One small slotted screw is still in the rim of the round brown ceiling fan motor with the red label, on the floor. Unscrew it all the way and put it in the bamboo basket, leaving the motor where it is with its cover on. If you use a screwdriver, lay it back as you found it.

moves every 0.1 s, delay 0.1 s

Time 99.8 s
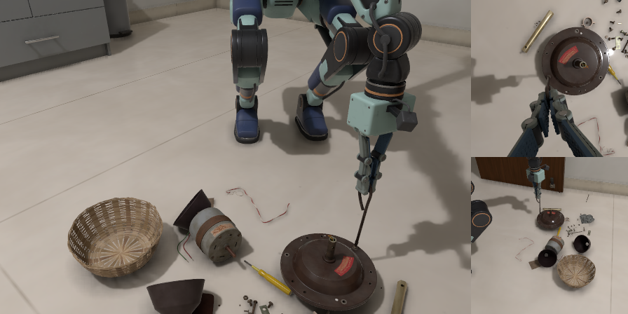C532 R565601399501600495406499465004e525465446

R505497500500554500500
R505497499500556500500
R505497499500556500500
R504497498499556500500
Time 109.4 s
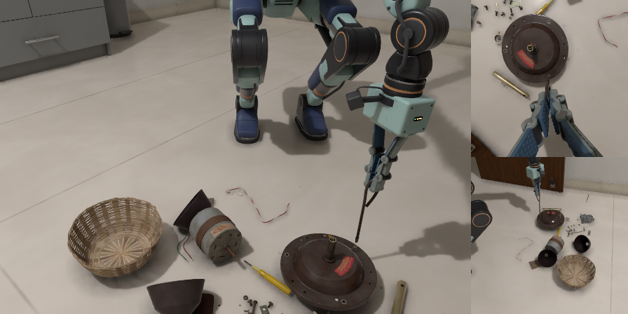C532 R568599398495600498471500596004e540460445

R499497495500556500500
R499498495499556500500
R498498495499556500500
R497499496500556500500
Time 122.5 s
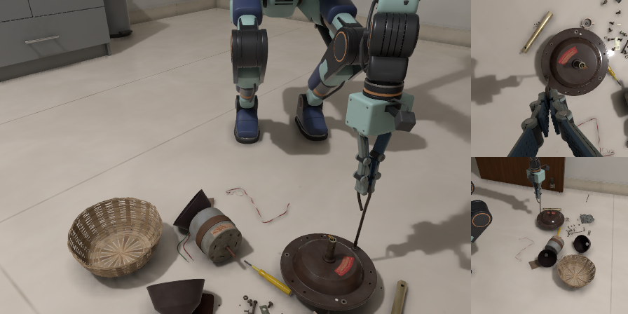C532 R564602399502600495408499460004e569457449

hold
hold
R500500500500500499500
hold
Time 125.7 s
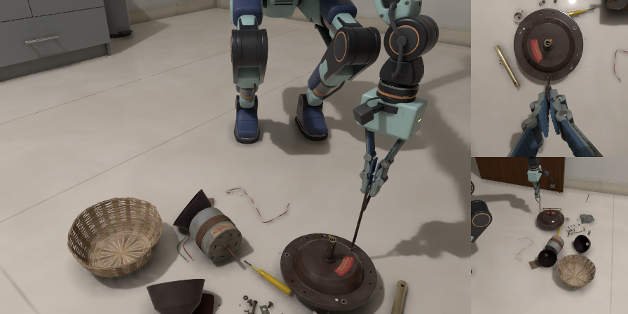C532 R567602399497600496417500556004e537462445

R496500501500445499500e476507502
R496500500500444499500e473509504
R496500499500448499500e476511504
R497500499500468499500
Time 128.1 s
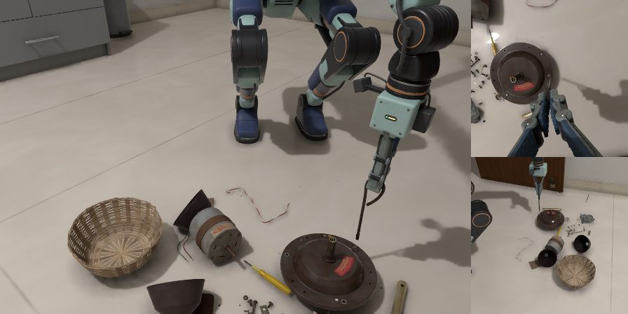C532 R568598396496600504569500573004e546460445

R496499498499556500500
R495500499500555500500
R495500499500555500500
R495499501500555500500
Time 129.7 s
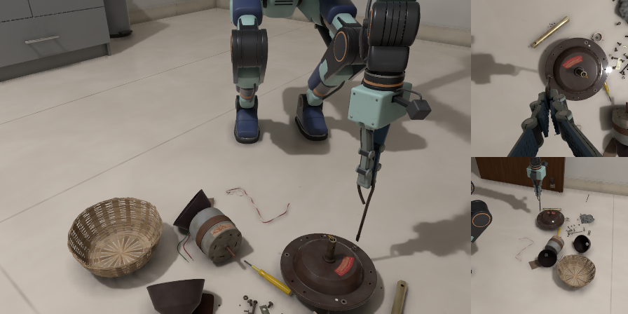C532 R564597399503600495417500444004e566453448

R501500501500511501500
hold
hold
R501504500500500499500
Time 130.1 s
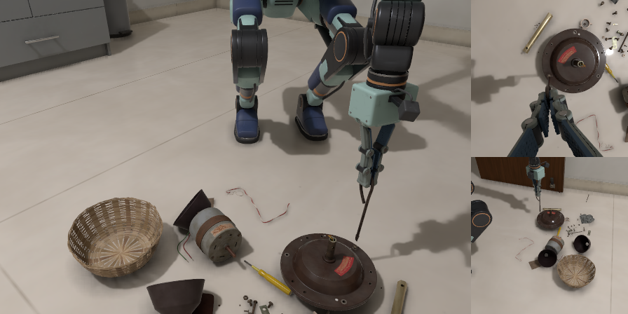C532 R565597400501600495408499461004e570453450

R501508500
R500509501
R500506500
R500504500
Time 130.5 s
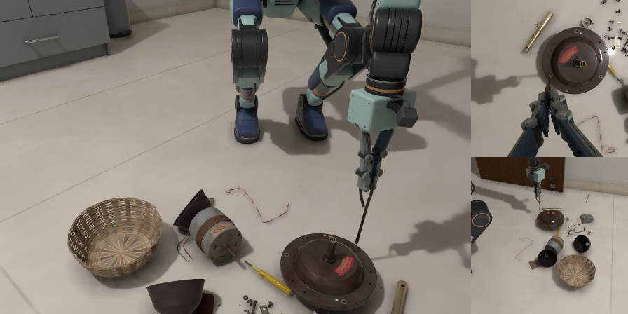C532 R565600400502600495408500461004e569455449

R500502500
R500501500
hold
hold
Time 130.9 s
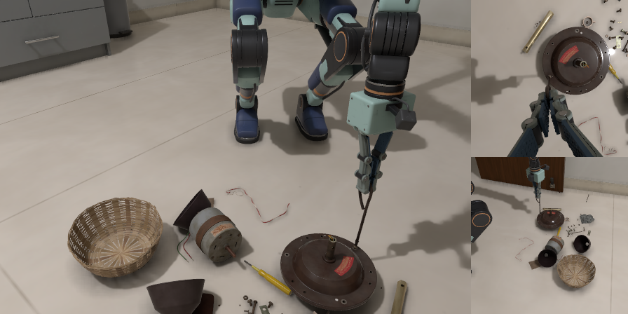C532 R565601400502600495408500461004e569457449

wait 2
R500501500
R500501500500499500500
hold
R499500499500499500500
hold
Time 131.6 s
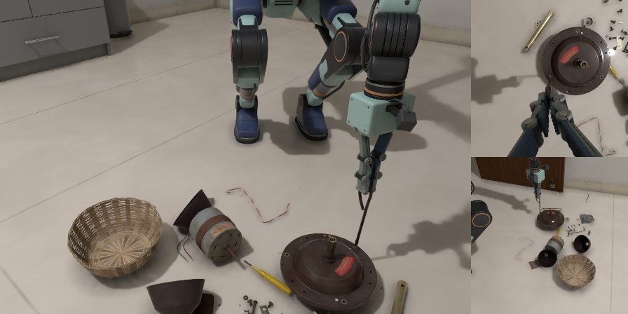C532 R565602400502600495408500461004e569457449

hold
R499500500500499501500
hold
R500500500500499500500
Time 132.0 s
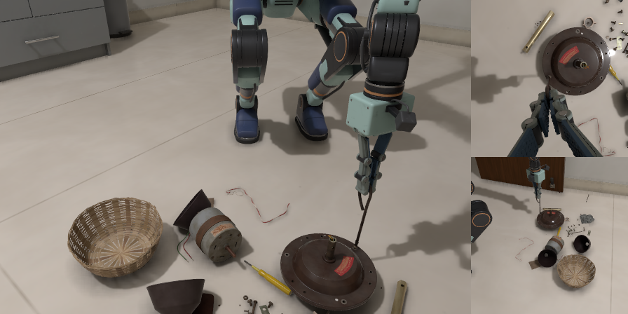C532 R565602400502600495409500459004e569457449

R501501500
hold
R501501501
hold
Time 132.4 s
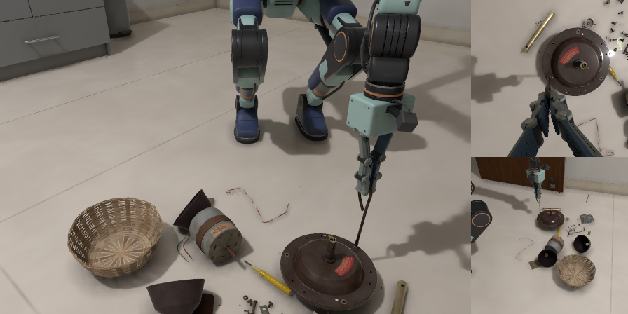C532 R565602399502600495409500459004e569457449

R500501500500500500500
R500501500
R500501500500496500500
R498501499500477500500
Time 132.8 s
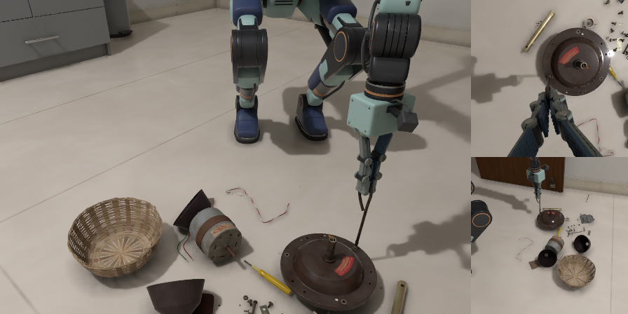C532 R565602400502600495409500459004e569457449

R496501498500456500500
R496501497500446500500
R497501497501444500500
R498501496501444500500
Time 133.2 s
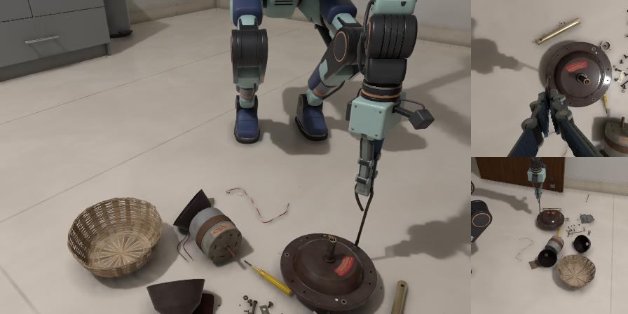C532 R564602399504600497444500417004e562457447

R498502496500445500500
R499502496500444500500
R500502496500445500500
R501502496501445500500e483509499
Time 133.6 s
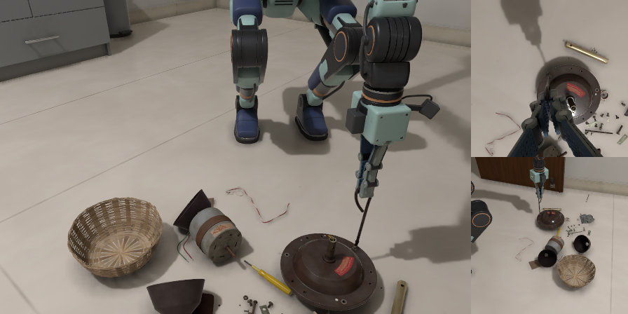C532 R563602397505600501525500403004e555459446

R503502496501445500500e486509500
R503502497500444500500
R504502498500444499500
R505502499500444500500
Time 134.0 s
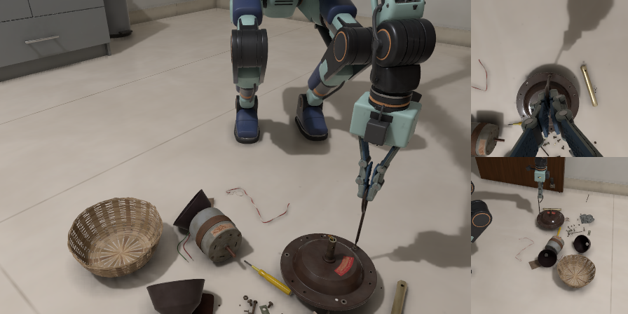C532 R564602395502600505588501453004e550463445

R505502501500445500500
R505502502501445500500
R505502502501445500500
R505502504501444500500
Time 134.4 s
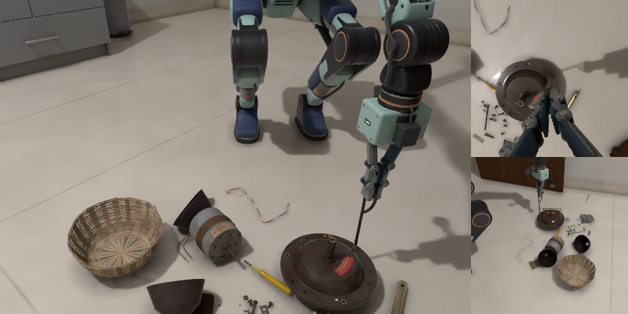C532 R566602395498600505594500534004e548465445

R504502505501445500500
R502502505501444500500
R501502506501444500500
R500502506500444500500
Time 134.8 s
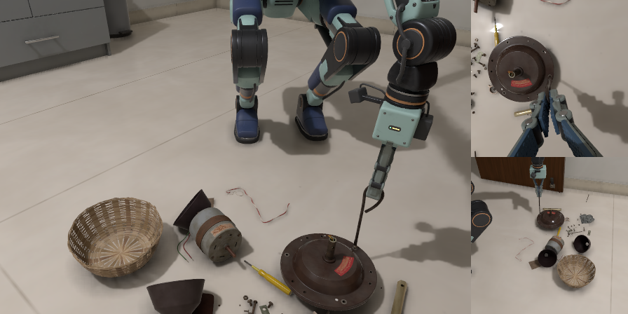C532 R568602396495600502537500593004e546464445

R500502506500445501500
R498502506501444501500
R497502505501444500500e482501500
R496502504501444500500e477503501
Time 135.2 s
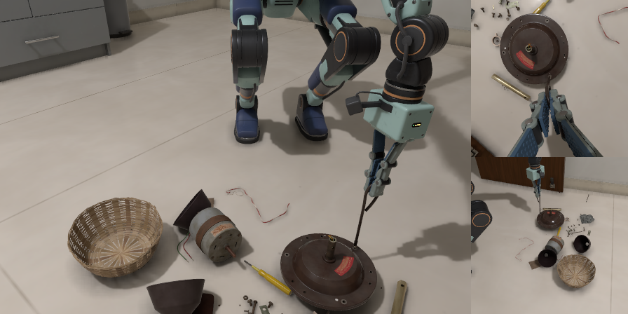C532 R568602398495600498456500590004e541462445

R496502503500445500500
R495502503500444500500
R495502501501444500500
R495502500501445500500
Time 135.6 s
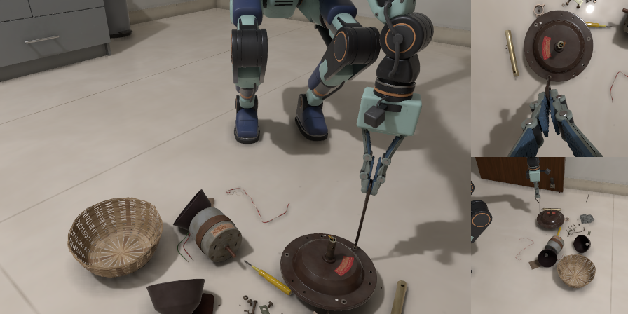C532 R567602399498600495404500527004e532463445

R496502500500448500500
R497502500500467500500
R499502500500488500500
hold
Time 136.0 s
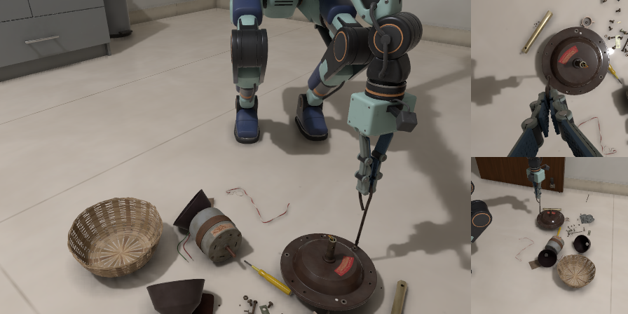C532 R565601399502600495409500460004e525466446

hold
R500499501500501500500
R501496501500505500500
R503495501500524500500
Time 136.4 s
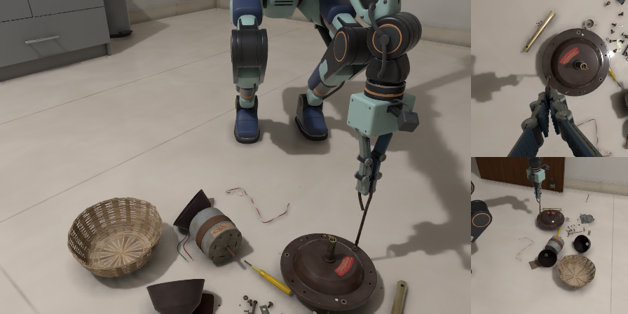C532 R565601399502600495409500458004e524465446

R505496501500545500500e516490497
R505497501500554500500e518492497
R504498499500555500500
R504499498500556500500
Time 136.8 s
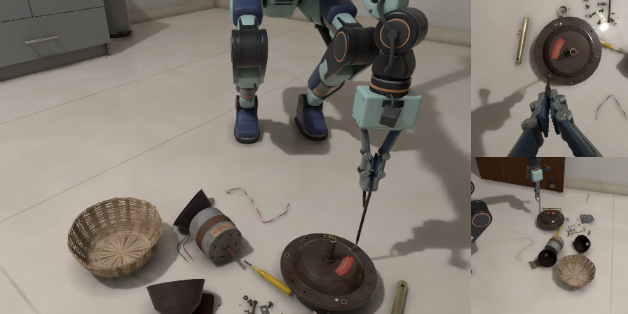C532 R566600400499600495401500512004e530462445

R505499497500556501500
R504499497500556501500
R503499497499557500500
R501500496499556500500
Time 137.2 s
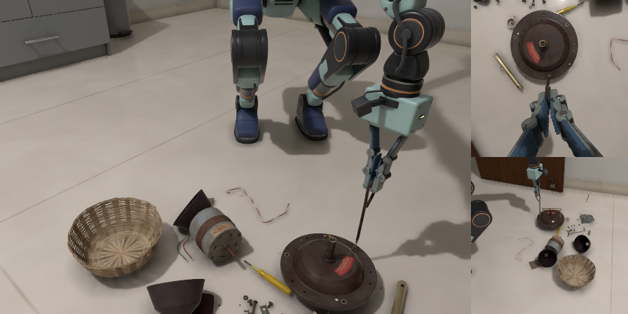C532 R568599399495600498443499582004e539460445

R500500495500555500500
R499500495500555500500
R499500496499556500500
R498500496499556500500e505503500
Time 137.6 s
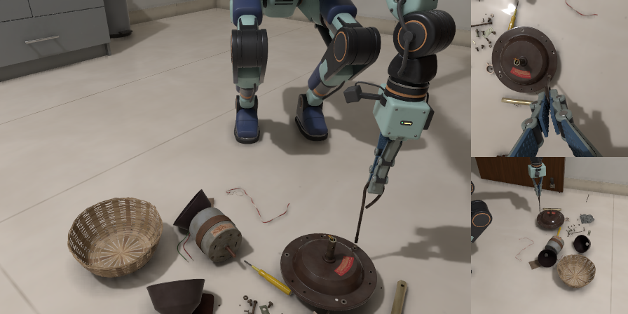C532 R568599397495600502523500597004e545461445

R497500496500555500500
R495500497500555500500
R496499498500555500500
R495499499500556500500
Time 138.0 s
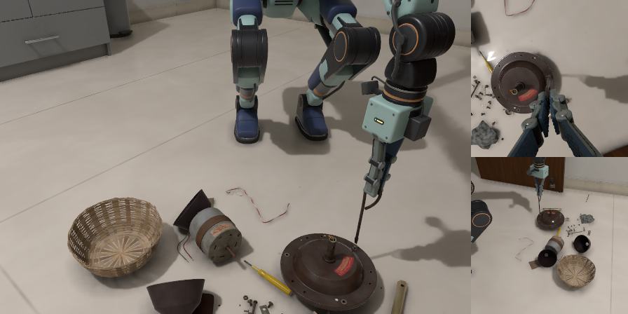C532 R567600395497600505588500548004e547463445

R495500500500556500500
R495500501499556500500
R496500502500556501500
R496500503500556500500
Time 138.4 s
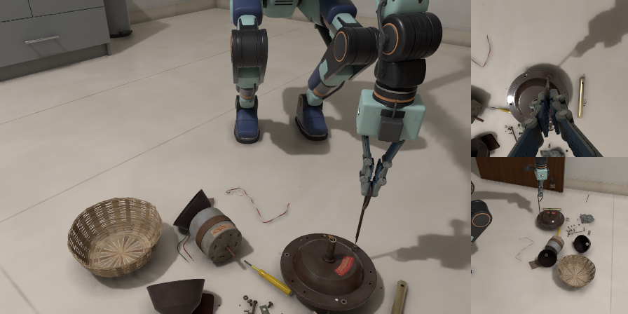C532 R565600395502600505594500467004e549461445

R497499503500556500500
R497499504500556500500
R499500505500556500500
R500500505500556501500
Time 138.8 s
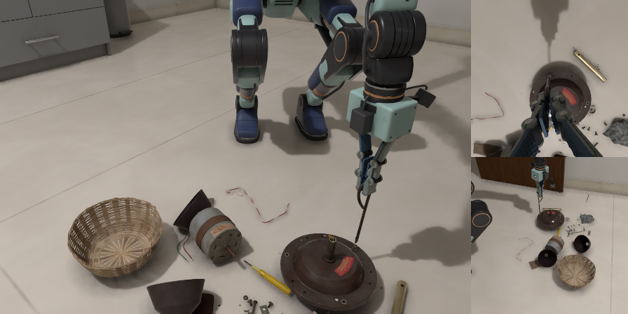C532 R563599397505600502537500407004e553458445

R501499504500555501500
R502500504500555501500e516494504
R502500504500556500500e518497504
R503500504500557500500
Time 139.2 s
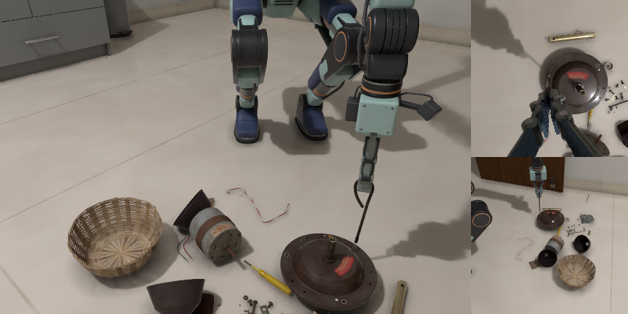C532 R564599398504600498456500410004e560455447

R504500502499552500500
R503502501500533501500
R501504501
R500504501500501500500
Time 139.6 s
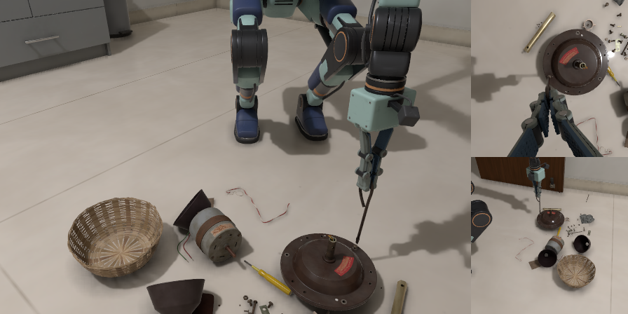C532 R565600399502600495408500460004e569455449

R500503500
hold
hold
hold
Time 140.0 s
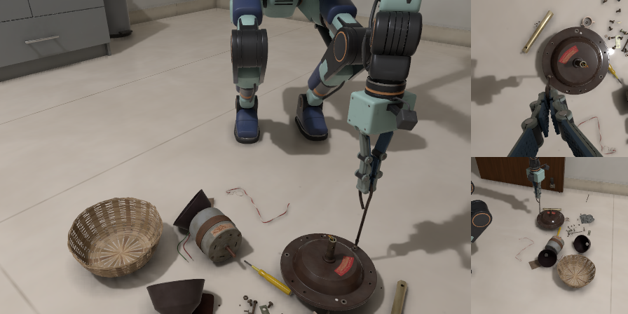C532 R565601400502600495408500461004e570457449

hold
R499501500
R499501499500499500500
hold
R499501500500499500500
hold
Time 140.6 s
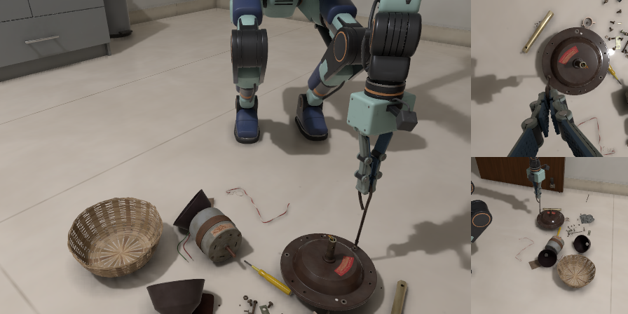C532 R565601399502600495408500460004e569457449

R499500500
R499500499500499500500
hold
R500500500
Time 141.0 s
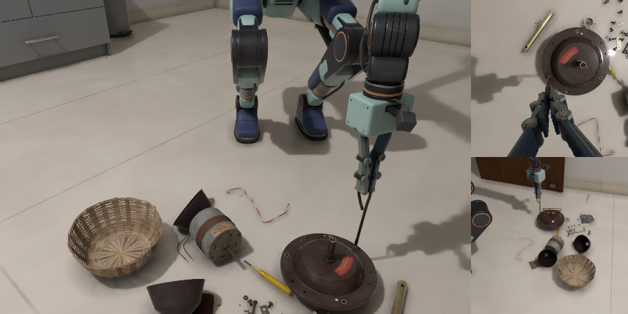C532 R564602399502600496409501459004e568457449

R501501500499499501500
R501501500
hold
hold
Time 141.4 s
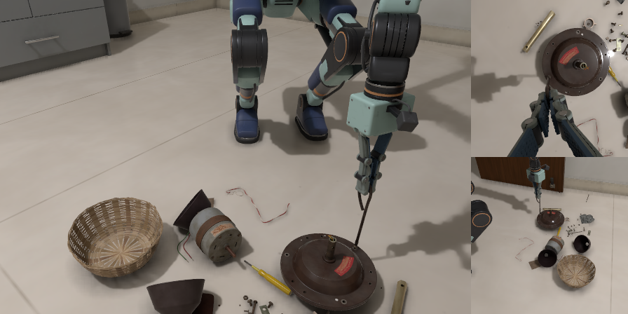C532 R564602399502600495409500458004e569457449

R498501499500478500500
R497501498500455500500
R497501498500447500500
R498501497500446500500
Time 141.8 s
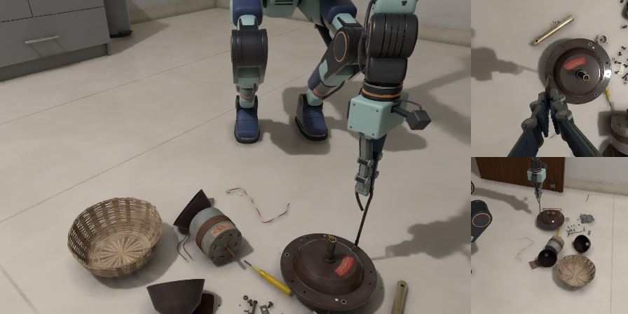C532 R564602399504600496435500424004e565457448

R498501496501446500500
R498501496501445500500
R500501496500446500500
R500502496500446500500
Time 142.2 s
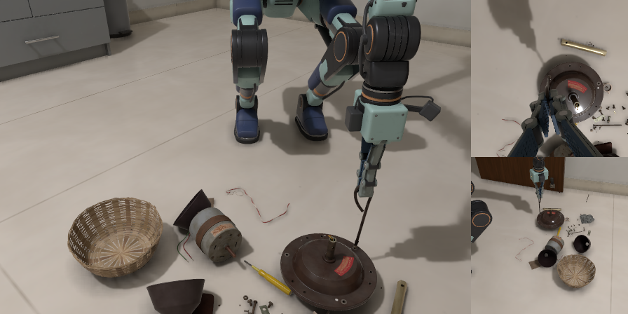C532 R563602397505600501511500401004e556459446

R501501496500447500500
R502501497500446500500
R504501497500446500500
R504501498501446500500e491510499
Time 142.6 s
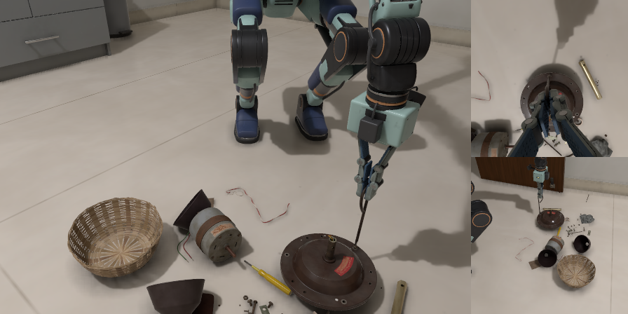C532 R564602395503600504580500440004e551461445

R504501499501446500500
R505501500500446500500
R505501501500446500500
R505501502500446500500
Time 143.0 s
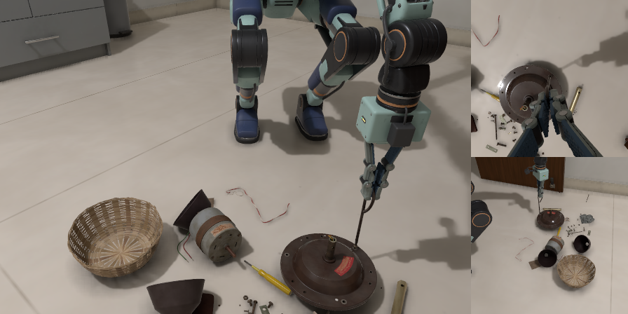C532 R566602395499600505599500517004e548464445

R504501503500447500500
R504501503501446500500
R503502504501446500500
R502502505500446500500
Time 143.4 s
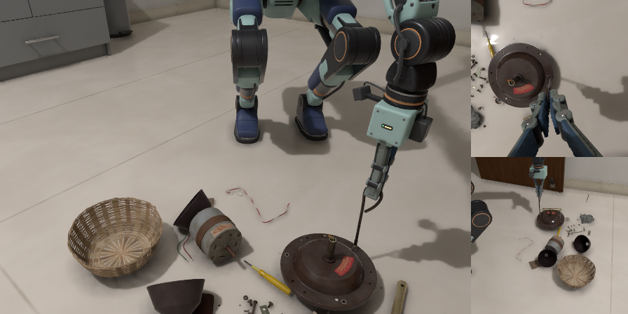C532 R568602396495600503556500583004e547464445

R501502505500447500500
R500502505501446500500
R499502505501446500500
R498502505501449500500e483500500
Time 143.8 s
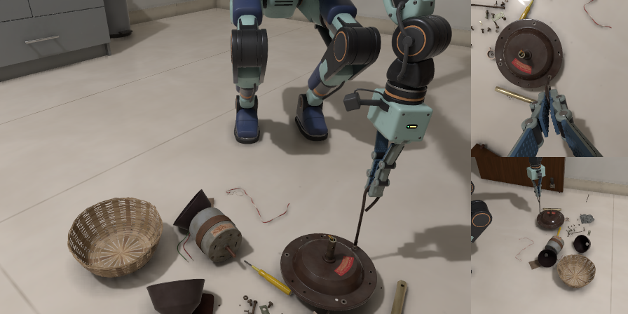C532 R568602398495600499478500598004e544463445

R499502503500468500500
R499502501500489500500
hold
hold
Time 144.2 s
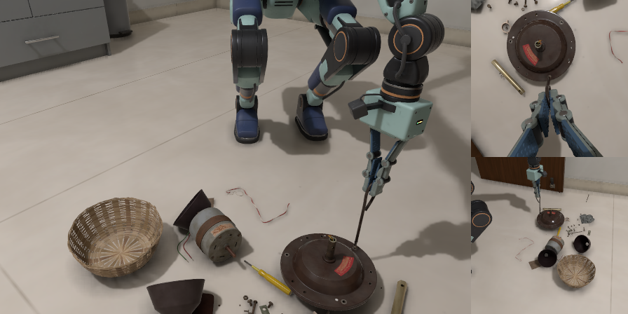C532 R568602399495600497443500582004e539462445

R499499501
R500497501
R500495500
R500493500
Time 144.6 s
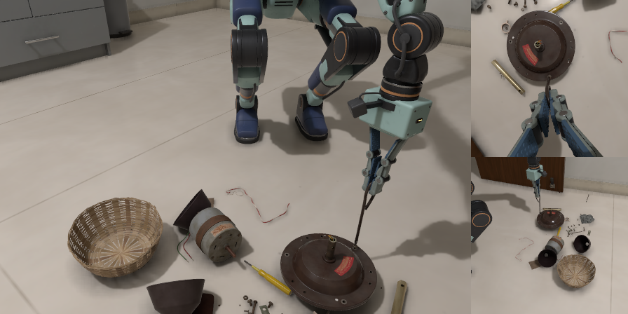C532 R568601399495600497443500582004e539461445

R500491500
R500491499
hold
R500499500
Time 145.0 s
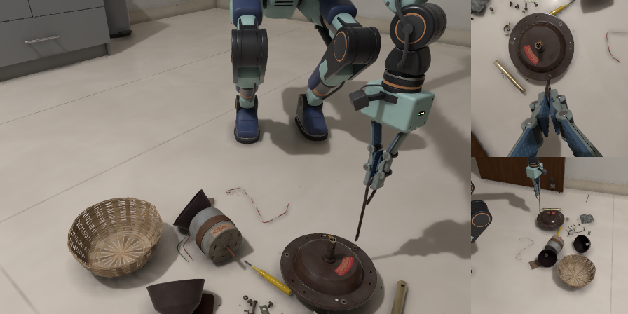C532 R568597399495600497443500582004e539458445

hold
hold
R495498502499500499500
R490495505497501498500
R482492509494502496500
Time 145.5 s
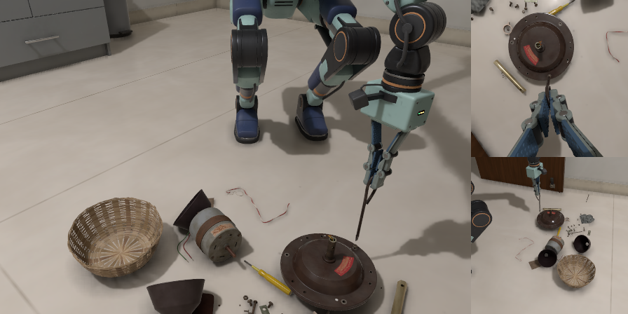C532 R567597399496600496444501583004e538457445

R477491513492503495500
R471492514490504495500
R468495514490504494500
R468499513491504494500
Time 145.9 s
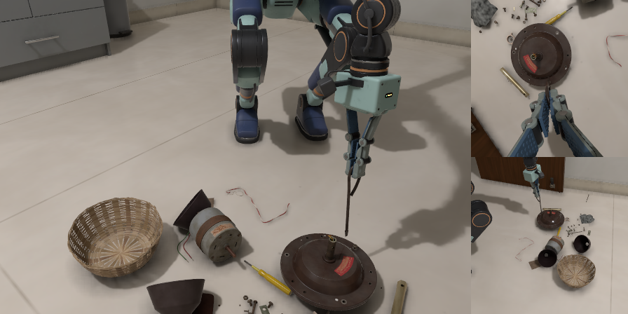C532 R557594404502599484448515584004e538444446

R468500509491504494500e548503502
R469501503489505495500e531514500
R470504501488505495500
R475507499488504494500
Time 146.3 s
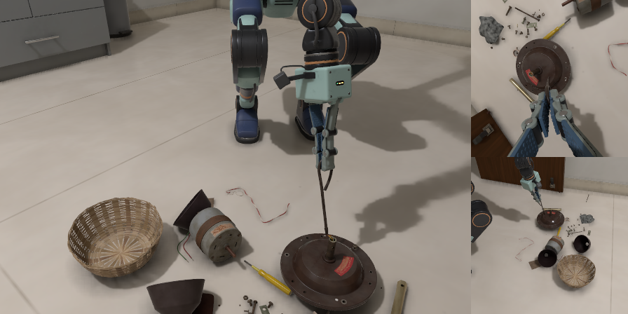C532 R544594408511595470455532584004e554443447

R480509497488504494500
R486512494488504494500
R491513491488504494500
R498515488489504494500
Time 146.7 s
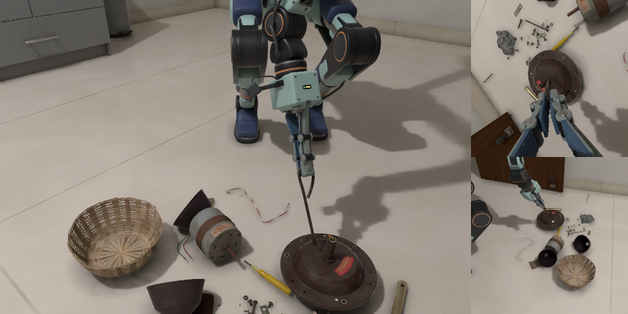C532 R535598407517586452464551579004e551454445

R505516486490504494500
R508514488492503495500
R508510491494502497500
R504505495497502498500
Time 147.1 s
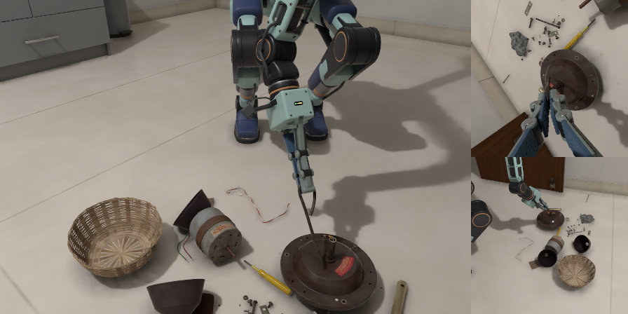C532 R536604401521577439474564572004e547467445

hold
hold
hold
R501503501
